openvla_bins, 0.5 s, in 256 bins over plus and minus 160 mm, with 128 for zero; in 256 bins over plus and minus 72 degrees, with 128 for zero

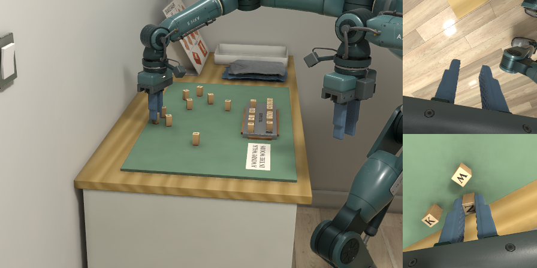R -123 -54 1582, -2 94 35, -43 31 -85, 15. L 285 -6 1166, -2 93 36, 76 -22 61, 27. Base. Camera 562, 2 -93 -36

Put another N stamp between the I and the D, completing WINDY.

135 96 116 128 131 129 26 128 128 128 128 128 128 62 128 128 128
